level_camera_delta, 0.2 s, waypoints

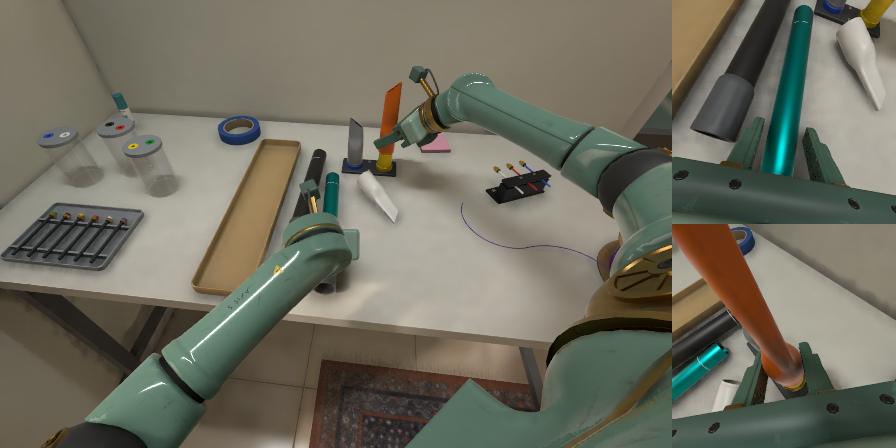R 112 404 644, -60 67 44, 59 -1 81, 35. L -14 470 394, 5 74 67, 100 -3 -4, 46. Camera 489, 0 73 68, 100 0 0

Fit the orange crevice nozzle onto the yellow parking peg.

R500506500499500500465 L499500500500500500500
